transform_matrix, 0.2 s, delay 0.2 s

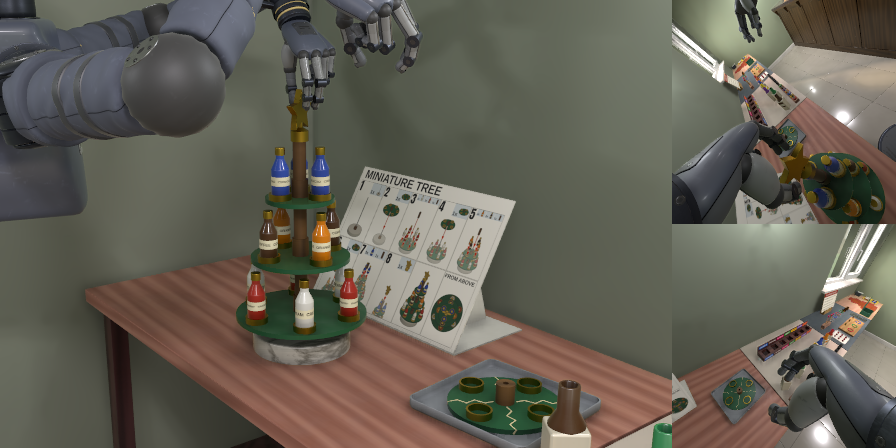R 476 -337 1334, 31 29 -90, 69 -72 0, 43, tips 14 18 124, 24 75 125, 6 76 125, -10 40 66, -22 39 60. L 510 73 1235, 0 0 -100, -13 99 0, 49, tips 16 -15 124, 23 -79 125, 7 -79 125, -10 -40 66, -21 -39 59. Base. Camera 34 -1324 1409, 35 90 -26, 93 -36 0
right matrix: 0.652 0.691 0.311 0.476 0.625 -0.723 0.295 -0.337 0.429 0.003 -0.903 1.334; gripper: 0.043; thumb: 0.014 0.018 0.124; index: 0.024 0.075 0.125; middle: 0.006 0.076 0.125; ring: -0.010 0.040 0.066; little: -0.022 0.039 0.060
left matrix: -0.991 -0.132 0.002 0.510 -0.132 0.991 -0.001 0.073 -0.002 -0.002 -1.000 1.235; gripper: 0.049; thumb: 0.016 -0.015 0.124; index: 0.023 -0.079 0.125; middle: 0.007 -0.079 0.125; ring: -0.010 -0.040 0.066; little: -0.021 -0.039 0.059
base: 0.000 0.000 0.000

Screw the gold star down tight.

right matrix: 0.652 0.691 0.311 0.476 0.625 -0.723 0.295 -0.337 0.429 0.002 -0.903 1.334; thumb: 0.015 0.018 0.124; ring: -0.010 0.040 0.065
left matrix: -0.991 -0.134 0.002 0.511 -0.134 0.991 -0.003 0.073 -0.002 -0.003 -1.000 1.281; gripper: 0.050; thumb: 0.015 -0.014 0.124; index: 0.024 -0.079 0.125
